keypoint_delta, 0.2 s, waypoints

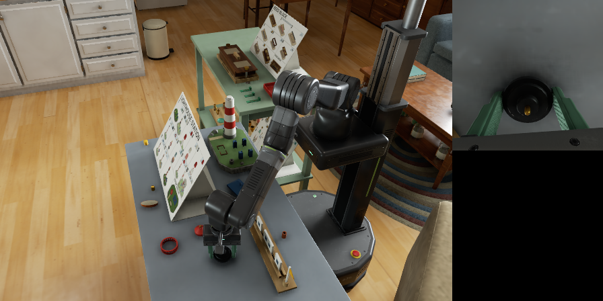R -19 977 676, 0 100 0, -100 0 -2, 58. Base. Camera 1739, 0 63 77, 100 1 0

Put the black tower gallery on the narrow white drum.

R505485510495500500505500500 B500500500
